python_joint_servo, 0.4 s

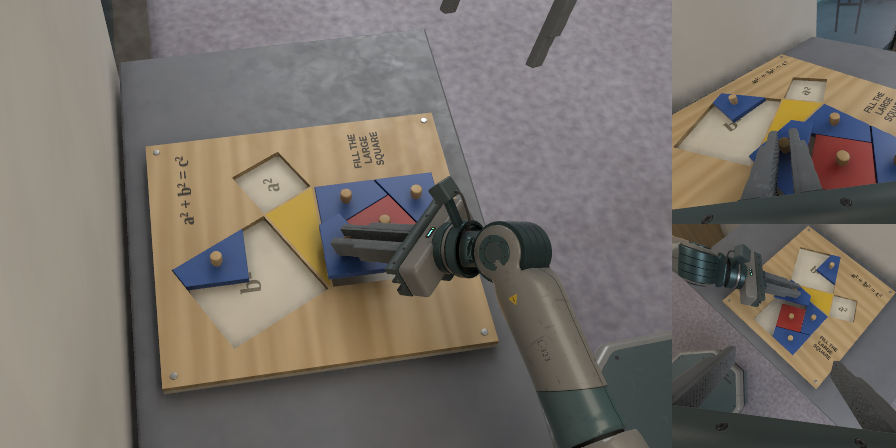R joints -17 106 35 142 -78 65 29, 432 -311 1084, 35 25 -90, 53 -85 -3, 128. L joints 51 10 -73 103 15 -60 -136, 640 -191 858, 62 -58 -53, -69 -72 0, 14. Torso joints 675. Camera 824 565 1955, -13 -58 -81, -98 21 0
right.servo_j([-0.290, 1.857, 0.611, 2.471, -1.354, 1.130, 0.508])
right.gripper.move(0.128)
left.servo_j([0.887, 0.177, -1.271, 1.803, 0.270, -1.045, -2.375])
left.gripper.move(0.014)
torso.move(0.675)

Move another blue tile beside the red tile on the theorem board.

right.servo_j([-0.288, 1.858, 0.612, 2.470, -1.352, 1.131, 0.508])
left.servo_j([0.875, 0.184, -1.277, 1.819, 0.259, -1.047, -2.370])
left.gripper.move(0.000)
torso.move(0.673)
